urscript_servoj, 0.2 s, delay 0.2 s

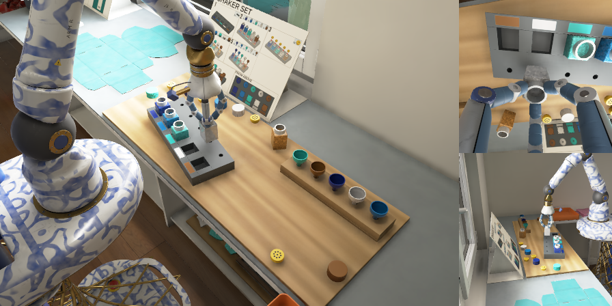R joints -11 22 -12 120 8 37 -58, 452 5 141, 2 0 -100, 62 79 1, 26, tips 0 -20 146, 18 11 145, -19 11 145. Torso joints 506. Base. Camera -40 -661 798, 47 55 -69, 75 -66 -2
servoj([-0.1968, 0.3872, -0.2147, 2.1010, 0.1369, 0.6436, -1.0180])
rq_move(209)
set_thumb([0.000, -0.020, 0.146])
set_index([0.018, 0.011, 0.145])
set_middle([-0.019, 0.011, 0.145])
set_torso([0.506])
set_base([0.000, 0.000, 0.0000])

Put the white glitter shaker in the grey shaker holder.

servoj([-0.2700, 0.3009, -0.2163, 2.2827, 0.1207, 0.5622, -0.8965])
rq_move(235)
set_thumb([0.000, -0.005, 0.139])
set_index([-0.001, 0.000, 0.135])
set_middle([0.001, 0.000, 0.135])
